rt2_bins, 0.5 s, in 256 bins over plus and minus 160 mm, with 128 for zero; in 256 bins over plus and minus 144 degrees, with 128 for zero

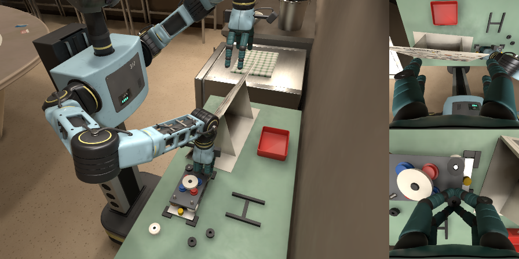R 446 -114 61, 0 0 -100, -6 100 0, 0, tips 19 -5 130, 19 7 131, -19 6 130, -19 -6 131. L 492 88 401, 0 0 -100, 0 -100 0, 112, tips 19 66 131, 19 -66 131, -19 -66 131, -19 66 131. Base. Camera 637 -611 729, -30 68 -67, 93 37 -5

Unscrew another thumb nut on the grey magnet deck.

0 128 128 128 128 128 180 255 128 130 128 128 126 127 128 126 127 128 130 127 128 128 128 128 128 128 0 128 128 128 128 128 128 128 128 128 128 128 128 128 128 128
